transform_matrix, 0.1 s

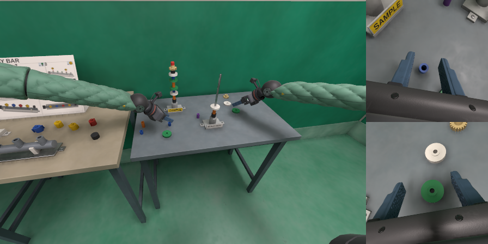R 831 -497 74, 63 33 -71, 46 -89 0, 76. L 774 -51 55, 27 -65 -71, -93 -38 0, 41. Camera 145 -19 546, 76 -13 -64, -18 -98 0
right matrix: 0.627 0.460 0.629 0.831 0.325 -0.888 0.326 -0.497 0.708 0.000 -0.706 0.074; gripper: 0.076
left matrix: 0.270 -0.925 0.266 0.774 -0.657 -0.379 -0.652 -0.051 0.704 0.001 -0.710 0.055; gripper: 0.041

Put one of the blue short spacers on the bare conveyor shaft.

right matrix: 0.627 0.460 0.629 0.831 0.325 -0.888 0.325 -0.496 0.708 0.001 -0.707 0.074
left matrix: 0.271 -0.925 0.266 0.774 -0.655 -0.380 -0.653 -0.050 0.705 0.003 -0.709 0.030; gripper: 0.036
